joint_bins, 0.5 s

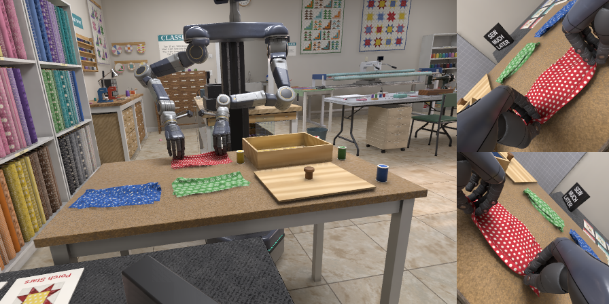R joints 100 68 -130 101 48 -19 11, 379 -339 27, 6 2 -100, 96 26 7, 0, tips 16 41 126, 21 53 126, 4 49 126, -13 47 122, -28 49 109. L joints -16 38 -78 76 -3 -75 79, 381 -171 28, 7 -2 -100, -96 26 -7, 0, tips 16 -43 122, 21 -57 125, 4 -57 124, -12 -54 121, -28 -56 109. Torso joints 650. Base. Camera 1534 -301 360, -95 14 -28, 16 99 -5

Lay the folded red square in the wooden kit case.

127 142 138 144 137 118 133 1 128 128 128 128 128 128 128 128 128 128 128 128 128 128 128 129 135 135 142 135 114 118 0 128 128 128 128 128 128 128 128 128 128 128 128 128 128 128 128 128 128 128
